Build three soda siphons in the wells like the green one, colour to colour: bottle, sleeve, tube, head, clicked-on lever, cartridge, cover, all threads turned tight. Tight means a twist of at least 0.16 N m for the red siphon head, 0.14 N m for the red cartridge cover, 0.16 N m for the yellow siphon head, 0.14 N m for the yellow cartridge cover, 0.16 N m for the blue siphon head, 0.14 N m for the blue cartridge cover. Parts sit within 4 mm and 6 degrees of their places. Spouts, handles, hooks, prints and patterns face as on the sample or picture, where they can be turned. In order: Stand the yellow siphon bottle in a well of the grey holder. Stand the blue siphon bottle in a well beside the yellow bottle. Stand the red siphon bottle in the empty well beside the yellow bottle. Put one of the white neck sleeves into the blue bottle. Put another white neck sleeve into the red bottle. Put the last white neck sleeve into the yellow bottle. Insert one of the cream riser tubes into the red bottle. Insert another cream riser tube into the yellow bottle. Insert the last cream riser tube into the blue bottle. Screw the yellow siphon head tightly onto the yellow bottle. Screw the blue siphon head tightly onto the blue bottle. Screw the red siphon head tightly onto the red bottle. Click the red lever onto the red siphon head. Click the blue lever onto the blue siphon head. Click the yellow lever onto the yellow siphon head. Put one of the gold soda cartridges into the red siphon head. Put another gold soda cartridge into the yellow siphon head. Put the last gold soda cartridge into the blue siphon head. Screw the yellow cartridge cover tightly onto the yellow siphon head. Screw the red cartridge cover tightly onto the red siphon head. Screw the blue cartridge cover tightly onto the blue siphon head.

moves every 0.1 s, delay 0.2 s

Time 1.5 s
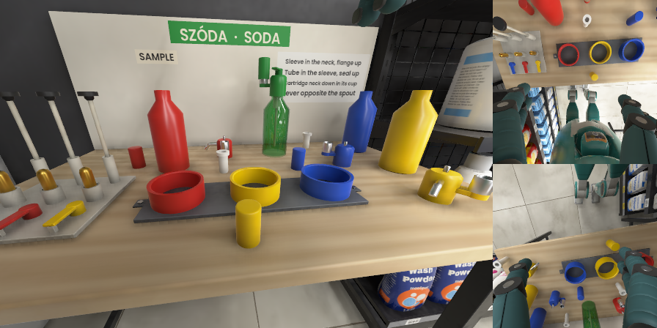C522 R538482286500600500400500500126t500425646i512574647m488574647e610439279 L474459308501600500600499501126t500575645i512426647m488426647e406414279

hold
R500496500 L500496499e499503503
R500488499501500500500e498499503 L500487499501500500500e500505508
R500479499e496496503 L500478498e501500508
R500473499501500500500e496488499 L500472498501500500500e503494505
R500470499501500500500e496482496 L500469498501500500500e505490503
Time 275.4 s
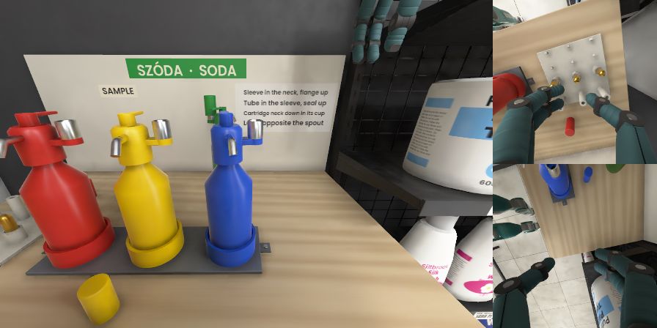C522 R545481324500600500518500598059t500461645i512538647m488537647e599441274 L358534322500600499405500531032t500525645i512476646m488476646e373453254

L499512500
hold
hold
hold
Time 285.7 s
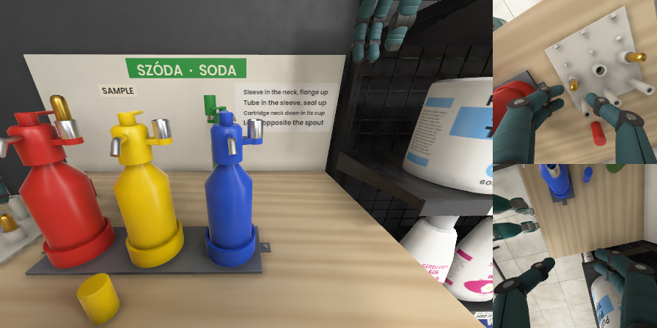C522 R545481324500600500518500598059t500461645i512538647m488537647e599440274 L374543323500600500412500547031t500525646i512476646m488476647e374452255

hold
hold
L501507501
L501515502
L501521501499500501500
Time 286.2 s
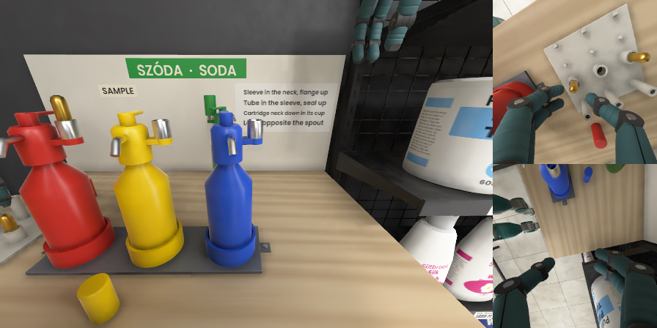C522 R545481324500600500518500598059t500461645i512538647m488537647e599440274 L374544323500600500412500547031t500525646i512476646m488476647e374453255

L501521501
L500520500e505508507
L500516500t500495500i500504500m500504500
L499510500t500488500i500511500m500512500
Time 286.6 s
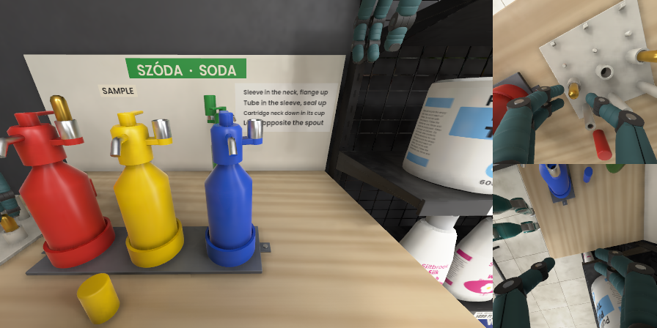C522 R545481324500600500518500598059t500461645i512538647m488537647e599440274 L374552323500600499412500547031t500525646i512476646m488476647e376457259

L500505500i500511500
Lt500497499i500502500m500503499
Lt500492497i500506498m500506498
Lt500488495i500508497m500509497
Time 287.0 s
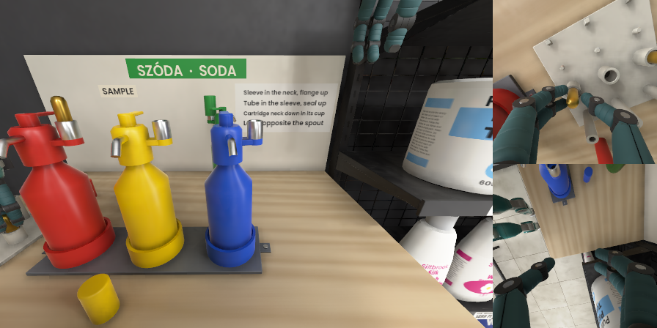C522 R545482324500600500518500598059t500461645i512538647m488537647e599441274 L374556323500600499412500547012t500515646i512485647m488486647e377459260

Lt500490497i500507498m500507498
Lt500493498m500507498
Li500506498
Lt500493497
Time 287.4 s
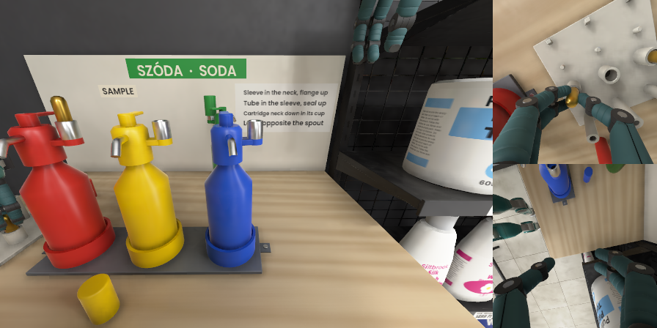C522 R545482324500600500518500598059t500461645i512538647m488537647e599441274 L374556323500600500412500547008t500512645i512487646m488487646e377459260

hold
Lt500491496i500507498m500508497
hold
L500498500
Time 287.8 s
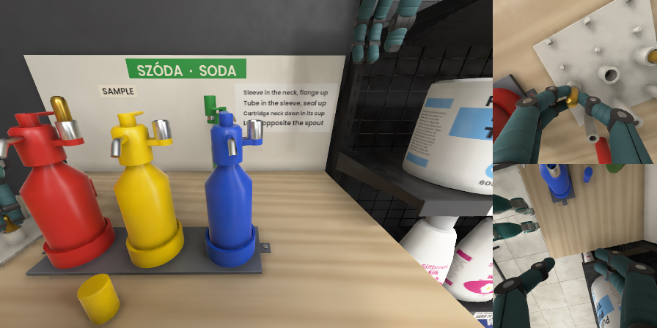C522 R545481324500600500518500598059t500461645i512538647m488537647e599441274 L374556323500600500412500547008t500512645i512487646m488487646e377459260

L500490500t500491496
L500480500i500508497m500509497
L500470500t500490496
L500464500
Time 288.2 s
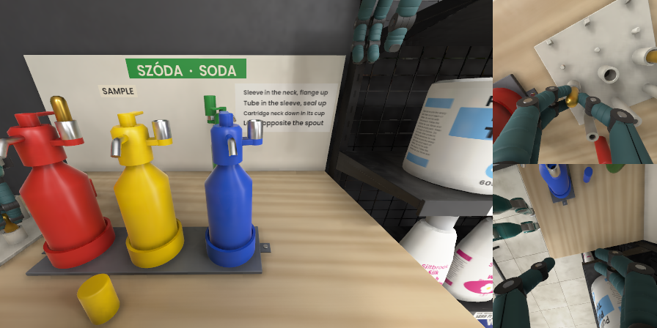C522 R545482324500600500518500598059t500461645i512538647m488537647e599441274 L374553323500600500412500547008t500512645i512487646m488487646e376456258

L502456501
L503451502500499500500
L505449503m500509496
L508449503t500489495i500509497
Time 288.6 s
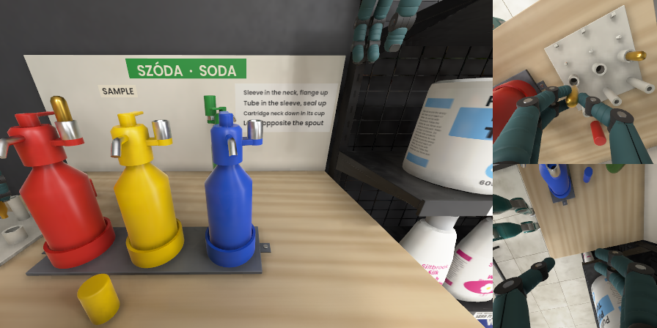C522 R545481324500600500518500598059t500461645i512538647m488537647e599441274 L375537324500600500412500547007t500512645i512487646m488487646e375448254

L512450505499499499500e505480497
L515452506499498500500e508480501
L520453508500497500500
L524454509500497500500
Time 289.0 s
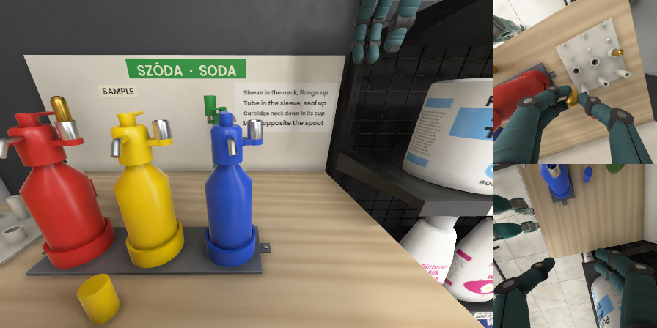C522 R545481324500600500518500598059t500461645i512538647m488537647e599440274 L379512326500600500411500545007t500512645i512487646m488488646e376439252

L530459509500497500500
L535464510500496500500
L540470511500496500500
L543474510500495500500
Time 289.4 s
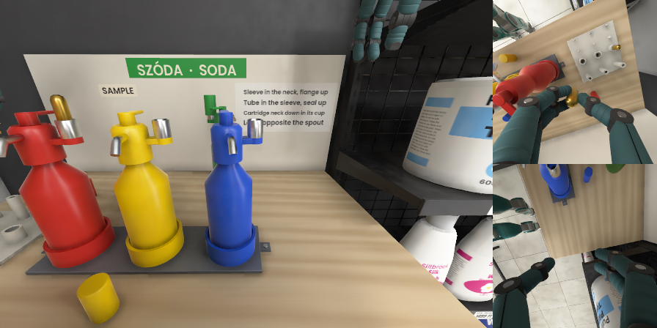C522 R545481324500600500518500598059t500461645i512538647m488537647e599440274 L390496329500600500409500541007t500512645i512487646m488488646e381433255

L547481507499495500500
L550487505500495500500e522487513
L551493502500494500500
L552496500500494500500
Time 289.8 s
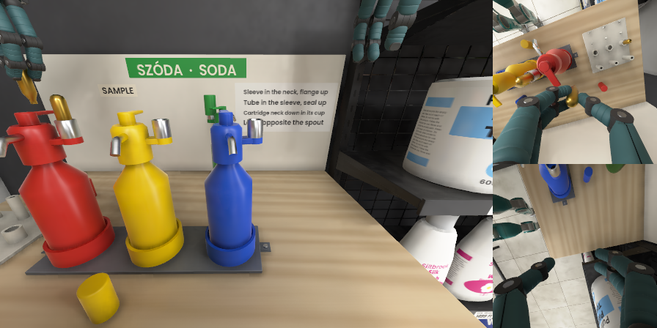C522 R545481324500600500518500598059t500461645i512538647m488537647e599440274 L409486332500600500406500535007t500512645i512487646m488488646e390428261

L552500497500494500500
L551499495500494499500
L551499492500494499500
L550500489500495500500
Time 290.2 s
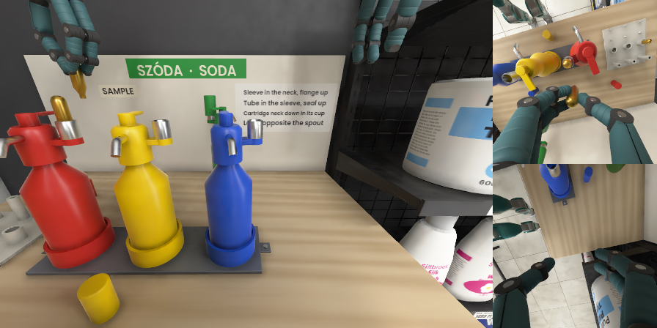C522 R545482324500600500518500598059t500461645i512538647m488537647e598440274 L431484332499600500403499526007t500512645i512487646m488488646e399425266

L550501486500495500500e522489506
L548502485500495499500
L539503486500495500500
L529504488500496500500
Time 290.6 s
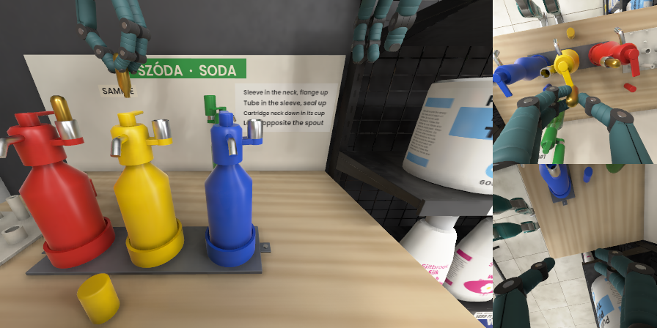C522 R545481324500600500518500598059t500461645i512538647m488537647e598440274 L456485326500600500402500517007t500512645i512487646m488488646e408420269

L517504492
L506503497
hold
L500501500
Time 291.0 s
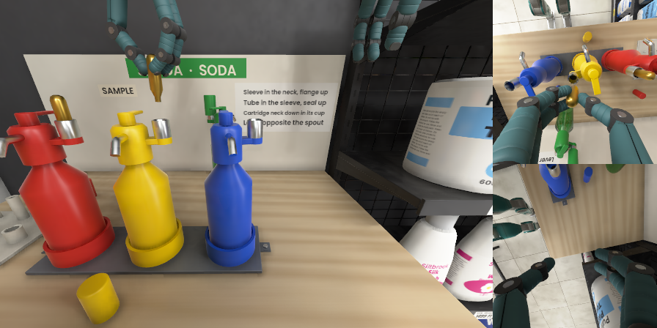C522 R545481324500600500518500598059t500461645i512538647m488537647e599440274 L464486322499600500401499514007t500512645i512487646m488488646e412419270

L500500500
hold
L500501500
L499507497
L498514495
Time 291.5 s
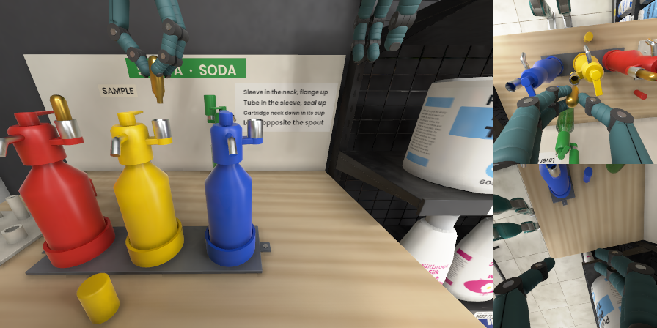C522 R545481324500600500518500598059t500461645i512538647m488537647e599440274 L464486322500600500401500514007t500512645i512487646m488488646e412420270

L498516496
L499515497
L500515499
L500516500
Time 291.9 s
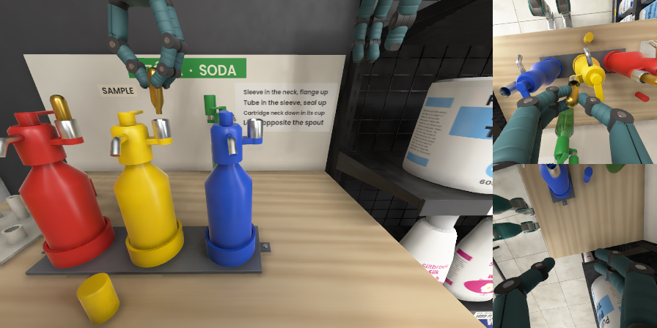C522 R545481324500600500518500598059t500461645i512538647m488537647e599440274 L464492321500600500401500514007t500512645i512487646m488488646e410421270

L500514501
L499511500
L499506500
L500503500
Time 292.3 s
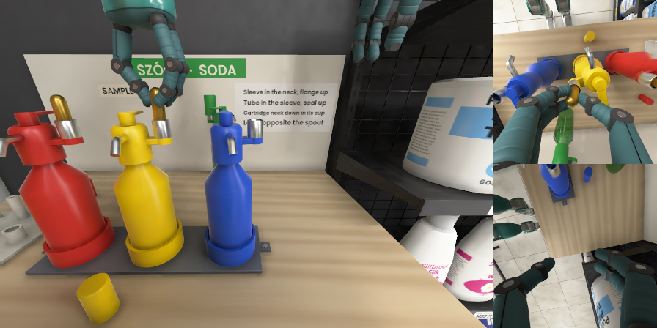C522 R545481324500600500518500598059t500461645i512538647m488537647e599440274 L463498321500600500401500514007t500512645i512487646m488488646e410423271

hold
hold
L500500500
hold
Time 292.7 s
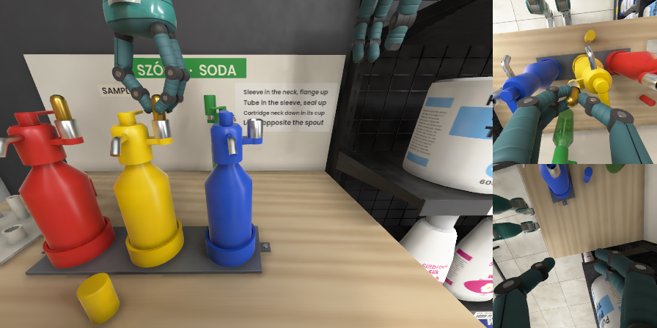C522 R545481324500600500518500598059t500461645i512538647m488537647e599440274 L463499321500600500401500514007t500512645i512487646m488488646e410424272

Lt500492497i500507498m500507498
Lt500497499i500502499m500502499
Lt500501500i500499500m500499500
Lt500502500i500498500m500498500
Lt500503500i500497500m500497500
Lt500504500i500496500m500496500
Lt500508500i500492500m500492500
Li500494500m500494500
hold
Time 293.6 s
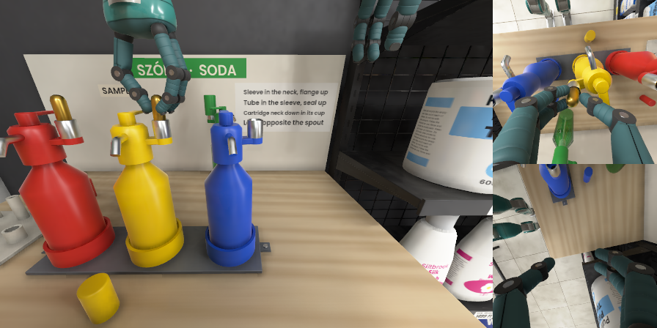C522 R545481324500600500518500598059t500461645i512538647m488537647e599440274 L463499321500600500401500514016t500516645i512483646m488483646e410424272

hold
Lt500501500
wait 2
L500492500
L500483500
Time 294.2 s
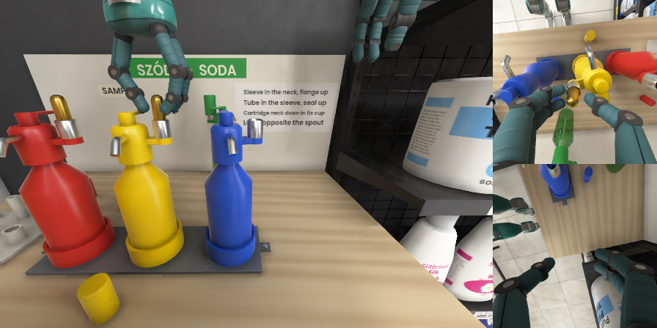C522 R545481324500600500518500598059t500461645i512538647m488537647e599440274 L463499321500600500401500514027t500523645i512478646m488478646e410424272

L500475500
L500473500t500502500i500498500m500498500
L500475501
L500480500
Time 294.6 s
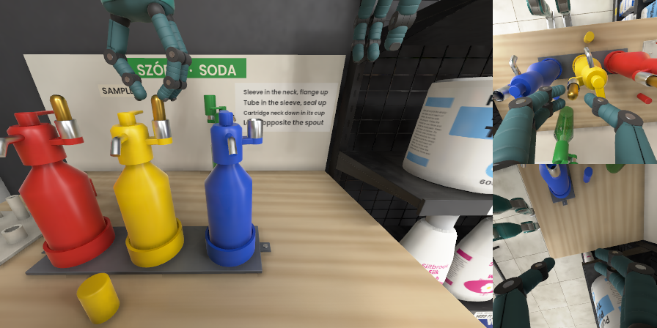C522 R545481324500600500518500598059t500461645i512538647m488537647e599440274 L463491321500600500401500514027t500523645i512478646m488478646e410421270

L500488500
L500494500
hold
hold
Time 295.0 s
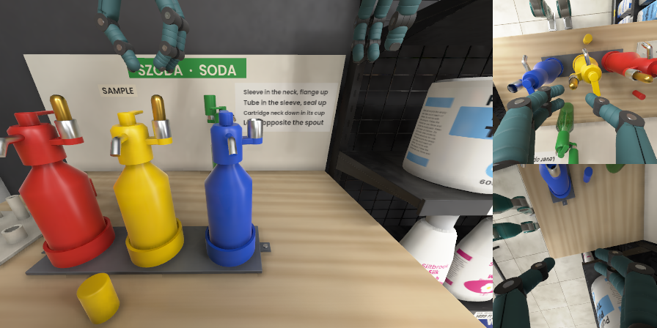C522 R545481324500600500518500598059t500461645i512538647m488537647e599440274 L463484321500600500401500514031t500525645i512476647m488477646e410419269

hold
B500501495
B500505481
B500509463
B499512450
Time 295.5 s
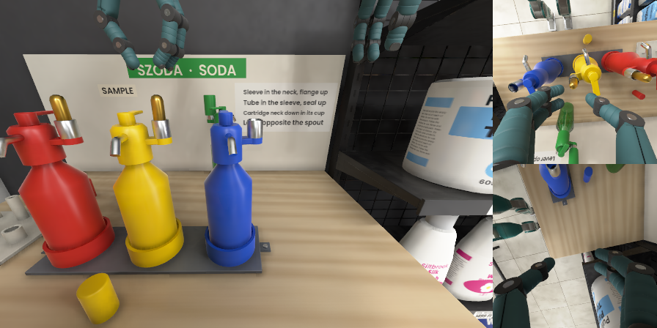C522 R545481324500600500518500598059t500461645i512538647m488537647e599440273 L463484321500600500401500514031t500525645i512476647m488476646e410419270

B499512448
B500510456
B500506473
hold
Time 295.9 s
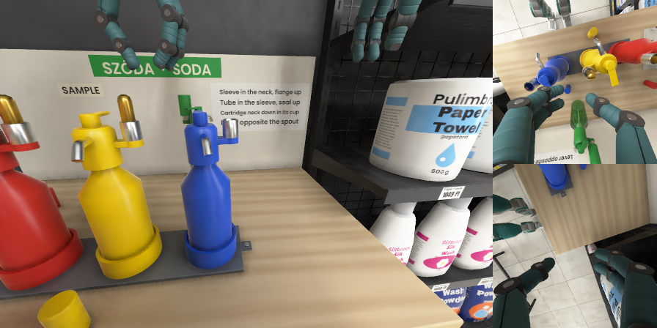C522 R545481324500600500518500598059t500461645i512538647m488537647e599440274 L463484321500600500401500514031t500525645i512476647m488476646e410419269

hold
hold
hold
hold
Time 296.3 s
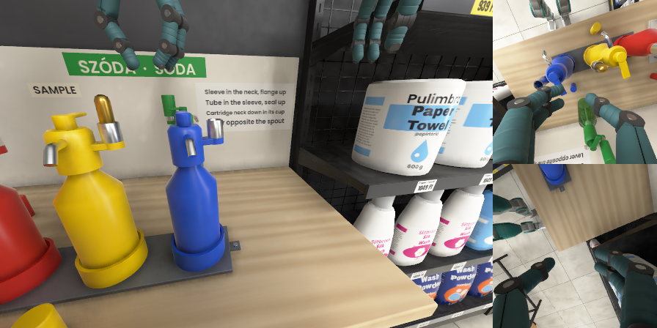C522 R545481324500600500518500598059t500461645i512538647m488537647e599440274 L463484321500600500401500514031t500525645i512476647m488476646e410419269

L492496501
L482493501
L467495501
L454500501
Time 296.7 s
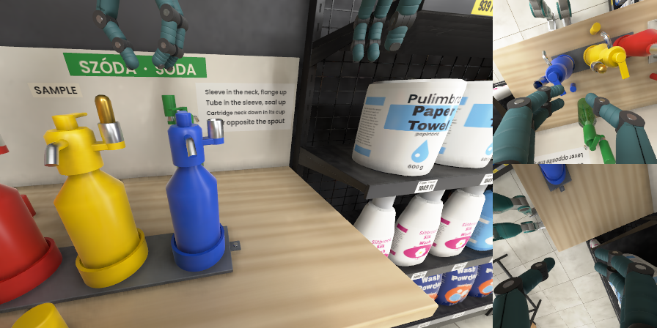C522 R545481324500600500518500598059t500461645i512538647m488537647e598440274 L461483321500600500401500514031t500525645i512476647m488476646e408419267

L445505501
L441508500
L441510498
L441511497e471509479
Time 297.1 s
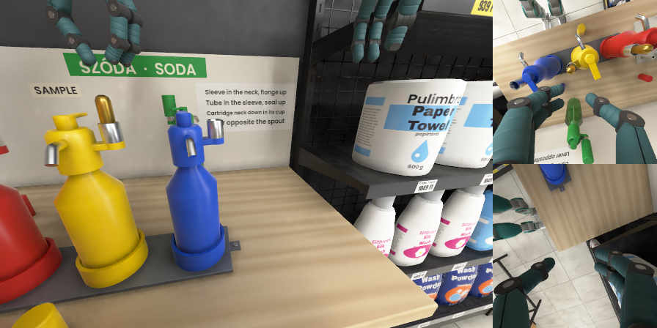C522 R545481324500600500518500598059t500461645i512538647m488537647e599440274 L441483321500600500401500514031t500525645i512476647m488476646e394422261

L441512495
L442512494
L442514492
L441514491
